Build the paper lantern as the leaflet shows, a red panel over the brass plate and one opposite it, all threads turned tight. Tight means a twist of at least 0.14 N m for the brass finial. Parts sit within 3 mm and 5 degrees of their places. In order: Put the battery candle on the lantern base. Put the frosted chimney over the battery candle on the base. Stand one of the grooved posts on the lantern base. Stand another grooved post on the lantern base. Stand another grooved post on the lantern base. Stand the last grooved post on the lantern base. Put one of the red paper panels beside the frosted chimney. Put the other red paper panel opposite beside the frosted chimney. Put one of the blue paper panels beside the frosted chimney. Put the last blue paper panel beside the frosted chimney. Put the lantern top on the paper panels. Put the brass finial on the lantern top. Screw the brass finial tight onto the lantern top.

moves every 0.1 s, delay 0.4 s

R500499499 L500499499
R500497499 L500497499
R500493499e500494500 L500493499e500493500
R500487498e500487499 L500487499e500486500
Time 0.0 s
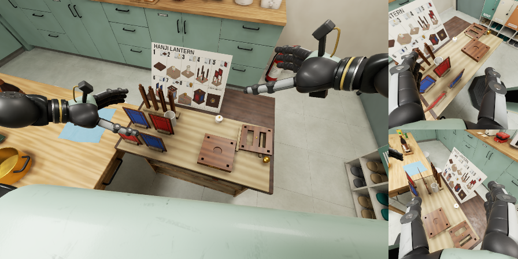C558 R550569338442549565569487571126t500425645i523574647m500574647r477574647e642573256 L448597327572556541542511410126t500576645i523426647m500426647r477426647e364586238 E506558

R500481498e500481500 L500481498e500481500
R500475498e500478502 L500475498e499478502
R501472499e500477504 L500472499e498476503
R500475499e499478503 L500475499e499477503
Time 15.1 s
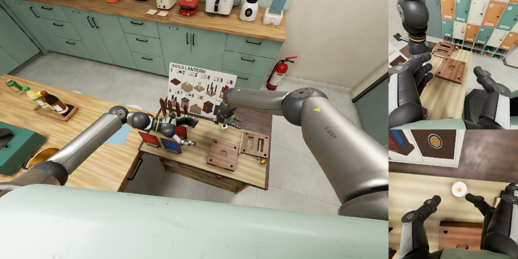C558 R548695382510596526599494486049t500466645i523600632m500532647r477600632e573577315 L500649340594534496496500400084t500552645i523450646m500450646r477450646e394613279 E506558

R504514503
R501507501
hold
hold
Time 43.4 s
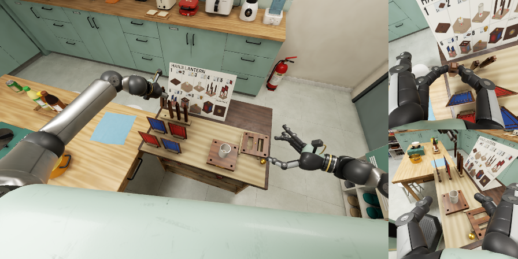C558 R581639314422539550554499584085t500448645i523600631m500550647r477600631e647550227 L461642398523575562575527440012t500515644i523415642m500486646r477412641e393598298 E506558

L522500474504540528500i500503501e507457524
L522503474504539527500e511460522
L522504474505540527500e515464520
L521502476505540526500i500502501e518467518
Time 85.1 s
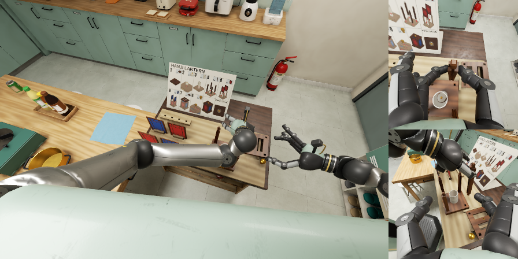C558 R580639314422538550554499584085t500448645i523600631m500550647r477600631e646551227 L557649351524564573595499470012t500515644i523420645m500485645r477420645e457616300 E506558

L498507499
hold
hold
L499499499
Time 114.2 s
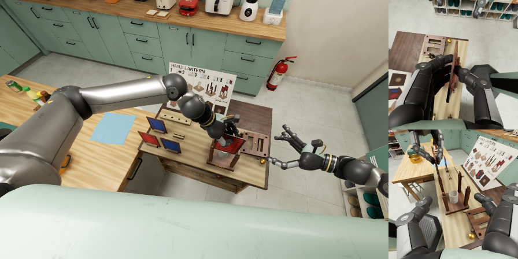C558 R581639314422538550554499584085t500448645i523600631m500550647r477600631e647550227 L538634324564577495480510403000t500509644i523493646m500493646r477493647e417582323 E506558

L499502499
L498499499
hold
hold
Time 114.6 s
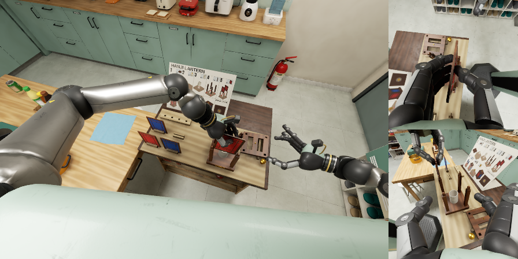C558 R581639314422538550554499584085t500448645i523600631m500550647r477600631e647550227 L538635325563577495479510403000t500509644i523493646m500493646r477493647e418582323 E506558

hold
hold
hold
L499497499
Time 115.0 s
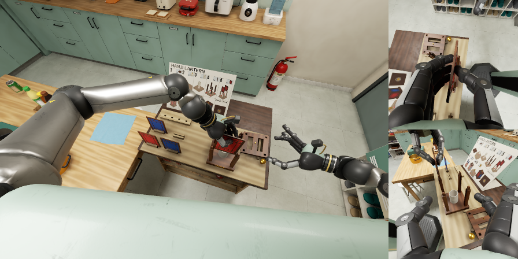C558 R581639314422538550554499584085t500448645i523600631m500550647r477600631e647550227 L537635325563578495479510403000t500509644i523493646m500493646r477493647e418582323 E506558

L499495499
hold
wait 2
L498498498
L497498496i500511494m500510495r500512493
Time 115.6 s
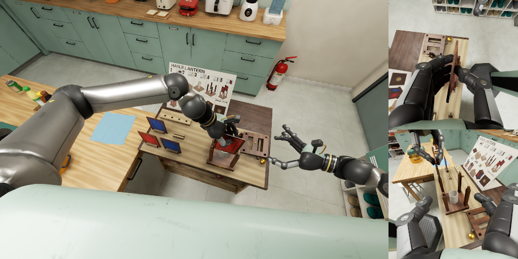C558 R581639314422538550554499584085t500448645i523600631m500550647r477600631e647550227 L538634325563578495479510403000t500509644i523493646m500493646r477493647e418581323 E506558

L497498496500499499500
L498498496
hold
hold
hold
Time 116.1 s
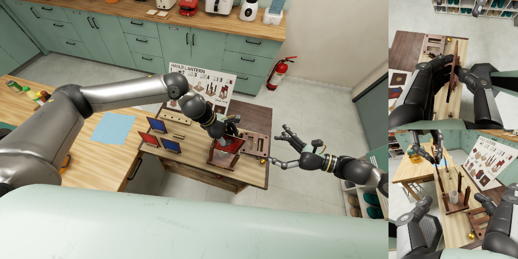C558 R581639314422538550554499584085t500448645i523600631m500550647r477600631e647550227 L537633324563578495479510403000t500509644i523494646m500493646r477493647e418581323 E506558

L499500499499500499500
L499500499498500498500
hold
hold
hold
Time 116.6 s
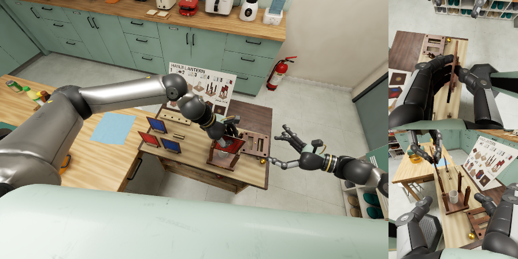C558 R581639314422538550554499584085t500448645i523600631m500550647r477600631e647550227 L537633323564577495480510403000t500509644i523494646m500493646r477493646e417582323 E506558

hold
L499500498500501500500
L498501498
L498502499501501500500
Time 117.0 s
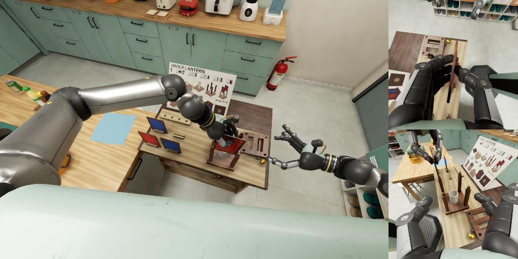C558 R581639314422538550554499584085t500448645i523600631m500550647r477600631e647550227 L537633323565576494480509402000t500509644i523493646m500493646r477493646e417582322 E506558

L498502499
L499502499
L499502499
L499502499
L499502499
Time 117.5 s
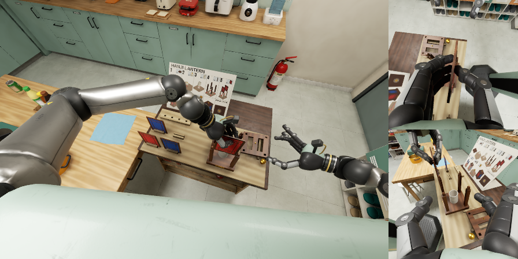C558 R581639314422538550554499584085t500448645i523600631m500550647r477600631e647550227 L537634323565576493479509403000t500509644i523493646m500493646r477493646e416583322 E506558

L498503499
L498499499
hold
hold
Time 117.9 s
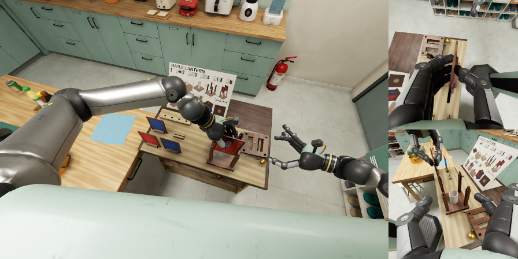C558 R581639314422538550554499584085t500448645i523600631m500550647r477600631e647550227 L537635323565576493479510403000t500509644i523493646m500493646r477493646e416583322 E506558

hold
hold
hold
L498496499
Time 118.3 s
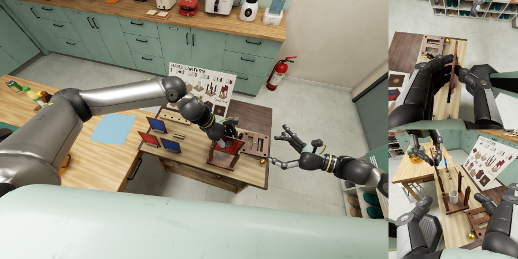C558 R581639314422538550554499584085t500448645i523600631m500550647r477600631e647551227 L537635323565576493479510403000t500509644i523493646m500493646r477493646e416583322 E506558

L498494499
L499495499
hold
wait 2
L500498501500501499500
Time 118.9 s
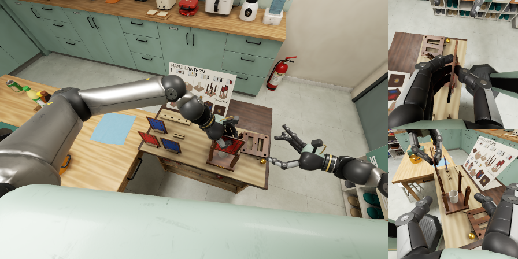C558 R581639314422538550554499584085t500448645i523600631m500550647r477600631e647550227 L537634323565576493479510403000t500509644i523493646m500493646r477493646e416583322 E506558

L501497503
L501498503499500499500
L500498502499500499500
hold
hold
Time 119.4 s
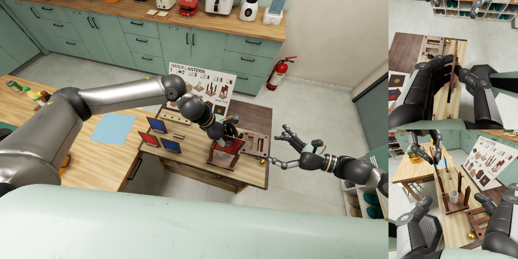C558 R581639314422538550554499584085t500448645i523600631m500550647r477600631e647550227 L537633323565576493478510403000t500509644i523493646m500493646r477493646e416583322 E506558

hold
L499500499
L499501500501500499500
Li500511495m500510496r500511495
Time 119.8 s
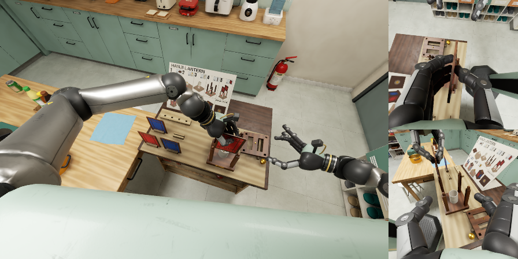C558 R581639314422538550554499584085t500448645i523600631m500550647r477600631e647550227 L538633325566575492478509403000t500509644i523493646m500493646r477493646e417583322 E506558

hold
L499499499
hold
hold
L499500499499501500500
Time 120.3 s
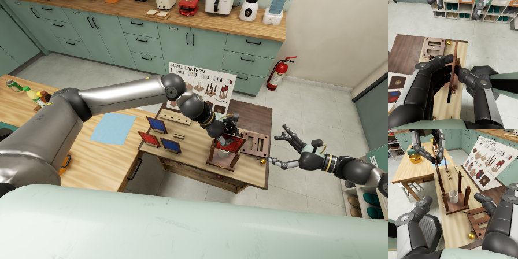C558 R581639314422538550554499584085t500448645i523600631m500550647r477600631e647550227 L538633325566574492478510403000t500509644i523493646m500493646r477493646e416583322 E506558

L498501499
L498501499500500501500
L498502499
L499502499
L499502498
L499503498
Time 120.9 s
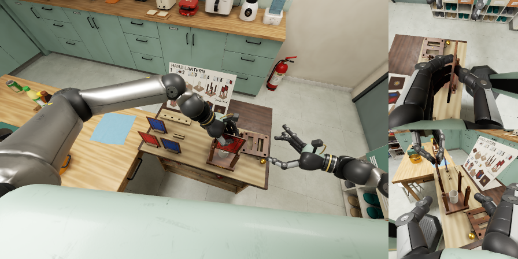C558 R581639314422538550554499584085t500448645i523600631m500550647r477600631e647550227 L538634325566574491477509403000t500509644i523493646m500493646r477493646e416583322 E506558

L499504499
L499499499
L498498499
hold
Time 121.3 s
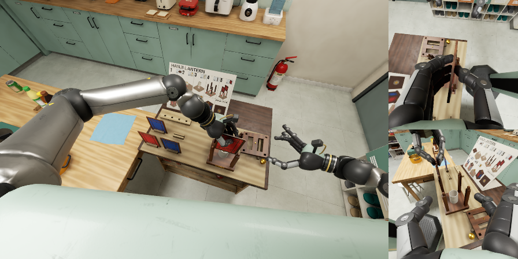C558 R581639314422538550554499584085t500448645i523600631m500550647r477600631e647550227 L538635325566575492477509403000t500509644i523493646m500493646r477493646e417584322 E506558

hold
hold
hold
L498497499
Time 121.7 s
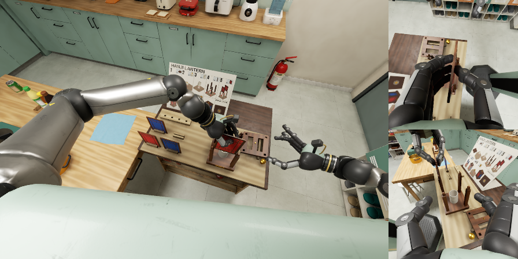C558 R581639314422538550554499584085t500448645i523600631m500550647r477600631e647551227 L538635325566575492477509403000t500509644i523493646m500493646r477493646e417584322 E506558

L498495499
L499493499
L499494499
L499496499
hold
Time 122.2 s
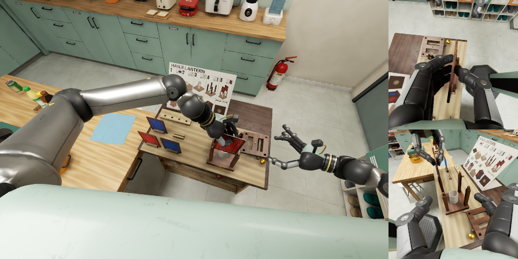C558 R581639314422538550554499584085t500448645i523600631m500550647r477600631e647550227 L538635325566575492477509403000t500509644i523493646m500493646r477493646e417584322 E506558

hold
hold
L498500497
L498500495500499499500
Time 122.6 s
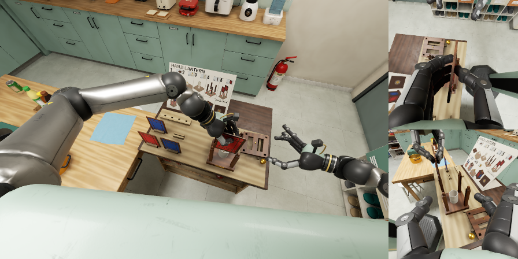C558 R581639314422538550554499584085t500448645i523600631m500550647r477600631e647550227 L538633325566575492477509403000t500509644i523493646m500493646r477493646e417583322 E506558

L498500494
L497500495
hold
hold
hold
